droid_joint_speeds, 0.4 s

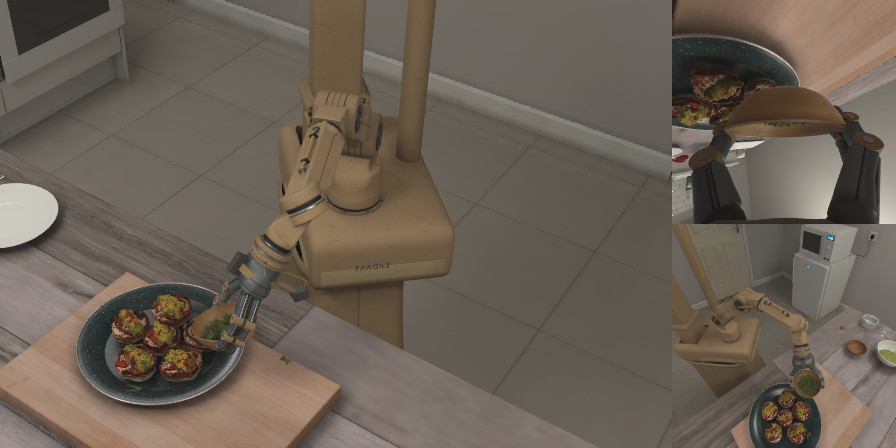R joints 24 43 61 -50 61 -26, 469 -290 1039, 23 -58 -78, 97 9 22, 88, tips 0 -52 123, 10 49 123, -10 52 123. Torso joints 449. Camera 1475 -335 2050, -76 16 -63, 19 98 3

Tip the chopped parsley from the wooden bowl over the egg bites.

[0.45, -0.04, -0.02, 0.84, -0.45, -0.11, 0.31, 0.000, 0.000, 0.000, 0.000, 0.000, 0.000, 0.000, 0.000, 0.000, 0.000]
